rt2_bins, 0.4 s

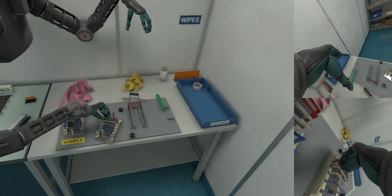R 371 -108 866, 60 -13 -79, 39 91 14, 0, tips 14 41 124, 24 52 126, 6 53 125, -10 42 58. L 567 96 1271, 1 -15 -99, -74 66 -10, 96, tips 15 12 123, 21 -106 124, 4 -106 125, -13 -107 122. Base. Camera 406 -808 1568, 20 75 -63, 98 -21 5

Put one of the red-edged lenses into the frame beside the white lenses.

0 128 128 128 128 128 128 244 127 119 130 129 135 129 129 134 130 128 128 128 128 128 128 128 128 128 0 128 128 128 128 128 128 128 128 128 128 128 128 128 128 128
